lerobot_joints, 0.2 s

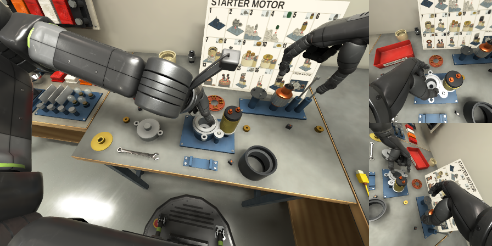R joints 118 63 -80 115 106 -74 7, 435 -192 1045, 0 0 -100, 65 76 0, 66, tips 15 6 124, 24 87 125, 7 87 126, -10 40 66, -22 39 59. L joints 114 31 -94 134 64 -80 138, 393 -4 934, 0 -50 -87, -94 -30 17, 40, tips 15 -17 124, 15 -101 125, 6 -43 74, -10 -40 66, -21 -39 59. Torso joints 196. Base. Camera 139 12 1266, 53 12 -84, 17 -98 -3
{"right_j1.pos": 118.3, "right_j2.pos": 62.7, "right_j3.pos": -80.3, "right_j4.pos": 115.0, "right_j5.pos": 106.4, "right_j6.pos": -73.7, "right_j7.pos": 7.0, "right_grip.pos": 69, "right_thumb_x.pos": 14.5, "right_thumb_y.pos": 6.3, "right_thumb_z.pos": 123.8, "right_index_x.pos": 23.5, "right_index_y.pos": 87.2, "right_index_z.pos": 125.2, "right_middle_x.pos": 6.5, "right_middle_y.pos": 87.1, "right_middle_z.pos": 125.5, "right_ring_x.pos": -9.9, "right_ring_y.pos": 40.4, "right_ring_z.pos": 66.2, "right_little_x.pos": -21.7, "right_little_y.pos": 39.3, "right_little_z.pos": 59.3, "left_j1.pos": 113.9, "left_j2.pos": 30.7, "left_j3.pos": -94.3, "left_j4.pos": 134.4, "left_j5.pos": 64.4, "left_j6.pos": -79.6, "left_j7.pos": 137.7, "left_grip.pos": 41, "left_thumb_x.pos": 15.2, "left_thumb_y.pos": -17.4, "left_thumb_z.pos": 124.3, "left_index_x.pos": 15.3, "left_index_y.pos": -101.0, "left_index_z.pos": 125.3, "left_middle_x.pos": 6.2, "left_middle_y.pos": -43.3, "left_middle_z.pos": 74.2, "left_ring_x.pos": -10.2, "left_ring_y.pos": -40.1, "left_ring_z.pos": 65.9, "left_little_x.pos": -21.1, "left_little_y.pos": -39.1, "left_little_z.pos": 59.3, "t1.pos": 195.7, "forward.pos": 0.0, "left.pos": 0.0, "turn_left.pos": 0.0}

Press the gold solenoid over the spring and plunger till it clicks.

{"right_j1.pos": 118.1, "right_j2.pos": 57.6, "right_j3.pos": -80.7, "right_j4.pos": 120.5, "right_j5.pos": 102.1, "right_j6.pos": -70.8, "right_j7.pos": 17.7, "right_grip.pos": 69, "right_thumb_x.pos": 14.6, "right_thumb_y.pos": 6.0, "right_thumb_z.pos": 123.8, "right_index_x.pos": 23.5, "right_index_y.pos": 87.8, "right_index_z.pos": 125.1, "right_middle_x.pos": 6.5, "right_middle_y.pos": 86.9, "right_middle_z.pos": 124.7, "right_ring_x.pos": -9.9, "right_ring_y.pos": 40.6, "right_ring_z.pos": 66.0, "right_little_x.pos": -21.5, "right_little_y.pos": 39.3, "right_little_z.pos": 59.3, "left_j1.pos": 113.9, "left_j2.pos": 30.6, "left_j3.pos": -94.3, "left_j4.pos": 134.4, "left_j5.pos": 64.4, "left_j6.pos": -79.6, "left_j7.pos": 137.7, "left_grip.pos": 29, "left_thumb_x.pos": 15.7, "left_thumb_y.pos": -20.7, "left_thumb_z.pos": 123.8, "left_index_x.pos": 15.3, "left_index_y.pos": -94.0, "left_index_z.pos": 126.8, "left_middle_x.pos": 6.2, "left_middle_y.pos": -43.3, "left_middle_z.pos": 73.6, "left_ring_x.pos": -10.3, "left_ring_y.pos": -40.2, "left_ring_z.pos": 65.4, "left_little_x.pos": -21.0, "left_little_y.pos": -38.6, "left_little_z.pos": 59.3, "t1.pos": 195.7, "forward.pos": 0.1, "left.pos": 0.0, "turn_left.pos": 0.0}
